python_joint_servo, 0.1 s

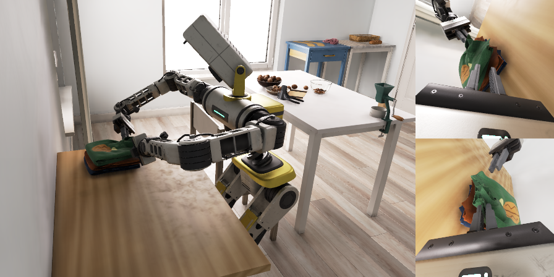R joints 25 90 -51 87 -14 73 -171, 368 -364 66, 20 91 -35, 57 19 80, 7. L joints 92 13 -108 102 -94 12 -78, 374 -184 88, 2 -87 -50, -19 49 -85, 22. Torso joints 252. Base. Camera 728 1042 710, -44 -80 -41, -88 47 3
right.servo_j([0.435, 1.563, -0.882, 1.514, -0.250, 1.283, -2.976])
right.gripper.move(0.007)
left.servo_j([1.612, 0.223, -1.889, 1.779, -1.634, 0.212, -1.354])
left.gripper.move(0.022)
torso.move(0.252)
base.move(0.000, 0.000, 0.000)

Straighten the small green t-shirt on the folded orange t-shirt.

right.servo_j([0.437, 1.563, -0.884, 1.514, -0.250, 1.283, -2.975])
right.gripper.move(0.005)
left.servo_j([1.672, 0.174, -1.861, 1.737, -1.458, 0.358, -1.490])
left.gripper.move(0.026)
